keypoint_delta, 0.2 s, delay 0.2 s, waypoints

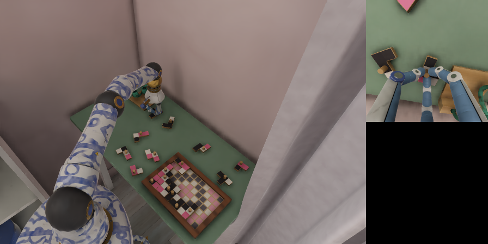R -105 998 896, 0 100 0, -50 0 87, 8, tips 0 -13 146, 11 6 146, -10 6 146. Base. Camera 1784, 2 77 64, 100 -3 0

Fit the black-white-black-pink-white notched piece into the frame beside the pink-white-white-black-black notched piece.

R500480500496500507504500493t500507497i491495495m509495495 B501500499
